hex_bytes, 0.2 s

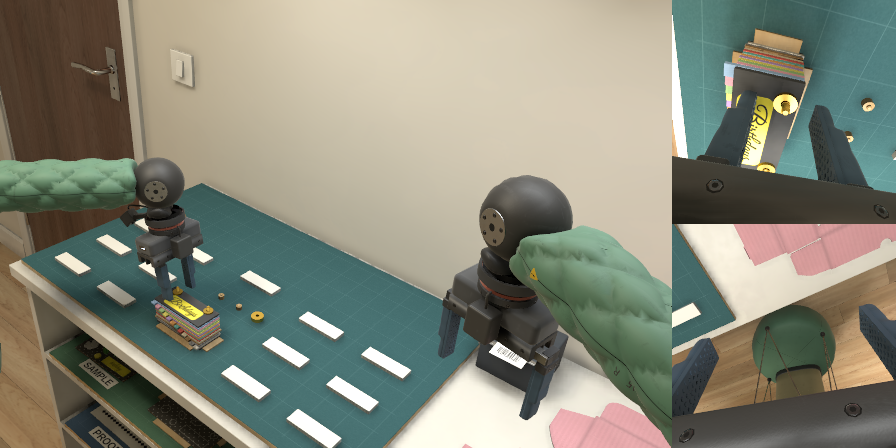R 207 515 543, 0 100 0, 64 0 -77, 110. L -246 725 957, 13 99 -10, 62 0 78, 42. Camera 1606, 3 51 86, 100 -6 0

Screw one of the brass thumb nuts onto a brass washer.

8007FD7FF8008008000007F78037BC8008008009DB
